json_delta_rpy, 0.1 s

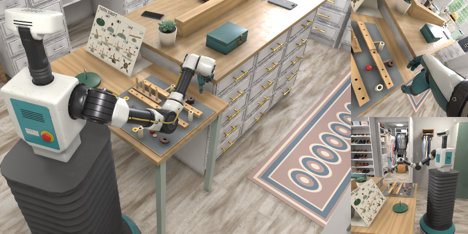R 602 -401 1001, 0 0 -100, 98 19 0, 54, tips 15 12 124, 24 81 125, 6 82 125, -10 40 67, -22 39 59. Base. Camera -753 -681 2088, 70 21 -69, 31 -95 2

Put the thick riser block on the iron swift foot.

{"arm": {"position": {"x": 0.5, "y": 0.2, "z": -0.1}, "rotation": {"roll": 0.0, "pitch": 0.2, "yaw": 0.0}, "grip": 0.57}, "base": {"forward": 12.5, "left": -2.2, "turn_left": 1.7}}
